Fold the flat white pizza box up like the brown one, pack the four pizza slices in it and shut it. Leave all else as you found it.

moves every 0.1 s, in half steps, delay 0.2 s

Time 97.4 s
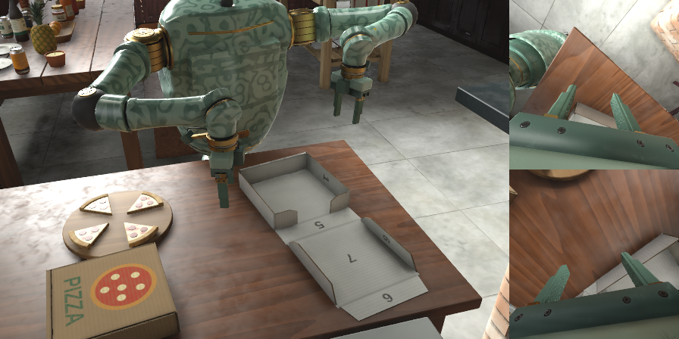C533 R470662470500600500517500599089e402609485 L569651553496600498566501425060e612596613

R394500504500532500500 L533494515504494492500
R394500508500532500500
R393500514500534502500
R395498520500536502500
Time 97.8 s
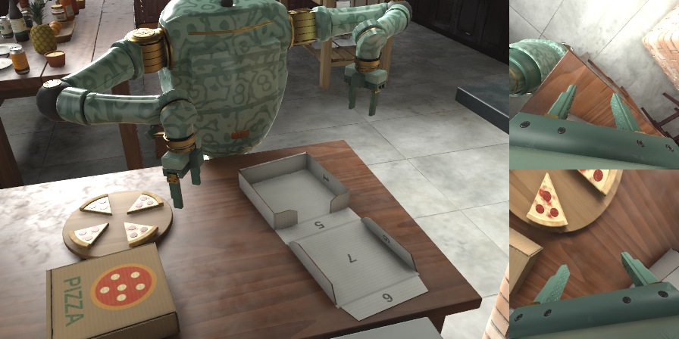C533 R447662472500600499541500591089e380607494 L575650556500600500569500428060e611596619

R397498524500536500500
R403498524502536500500
R417500523502530502500
R435500522500526502500
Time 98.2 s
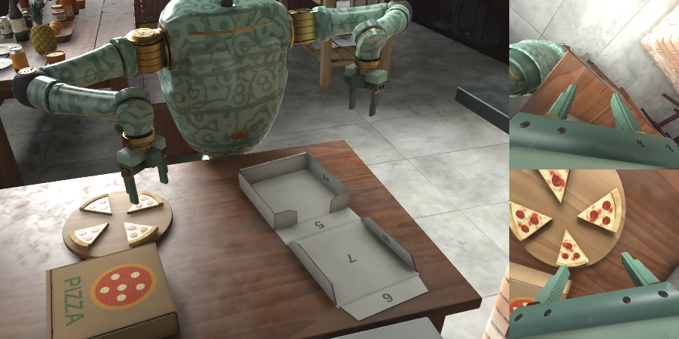C533 R427662476500600500562500579089e362604510 L575650556500600500569500428060e611596619

R445500520500522502500
R449500520500520500500
R439506526500526500500
R427510531500532500500
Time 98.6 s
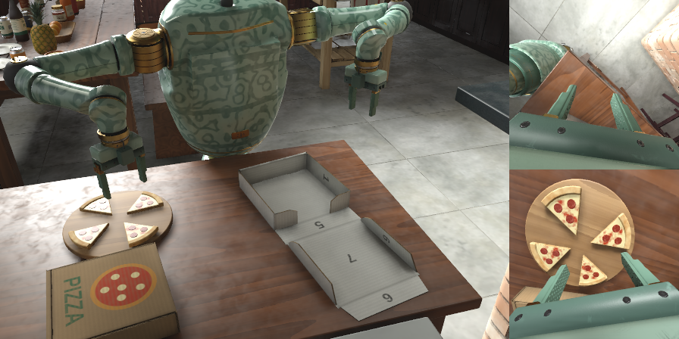C533 R414662480500600499575500566089e354601523 L575650556501600500569500428060e611596619

R421514535500534500500
R425518537502534502500
R437518532502528502500
R453514522500522500500
